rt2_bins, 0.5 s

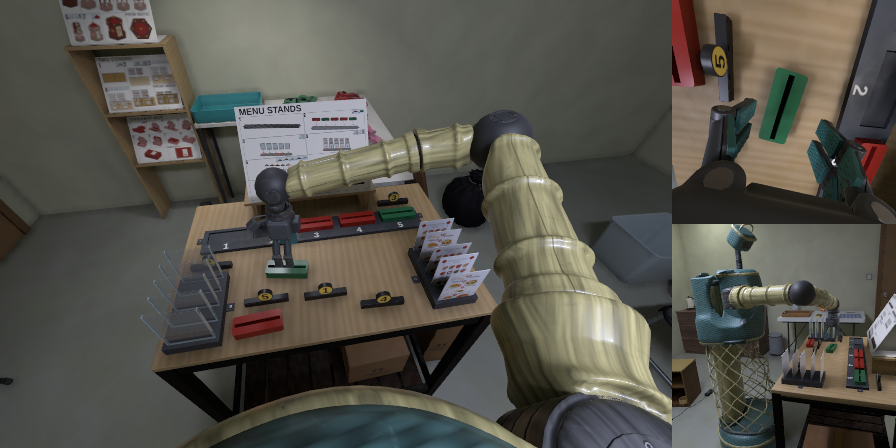R 673 -63 61, 0 0 -100, 94 -33 0, 78. Base. Head -19 44. Camera 128 -27 679, 68 -23 -69, -32 -95 0

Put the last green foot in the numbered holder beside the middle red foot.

0 124 131 118 128 128 128 78 128 128 128 128 128
